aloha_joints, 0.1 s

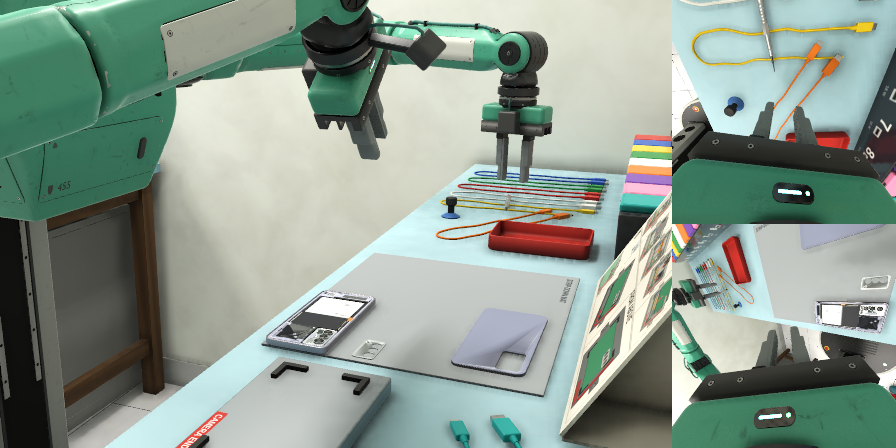R joints 86 41 -72 111 -74 67 -111, 530 -31 216, 0 65 -76, 0 -76 -65, 20. L joints 94 69 -96 87 91 -87 96, 593 520 80, 0 0 -100, 98 -21 0, 30. Torso joints 540. Base. Camera 807 -786 337, -38 89 -26, 92 39 0
[1.635, 1.205, -1.672, 1.526, 1.596, -1.526, 1.678, 0.27, 1.494, 0.708, -1.260, 1.938, -1.297, 1.169, -1.934, 0.18, 0.540, 0.000, 0.000, 0.000]

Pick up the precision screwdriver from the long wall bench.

[1.619, 1.245, -1.660, 1.463, 1.587, -1.531, 1.837, 0.27, 1.494, 0.708, -1.259, 1.936, -1.297, 1.169, -1.935, 0.18, 0.540, 0.000, 0.000, 0.000]
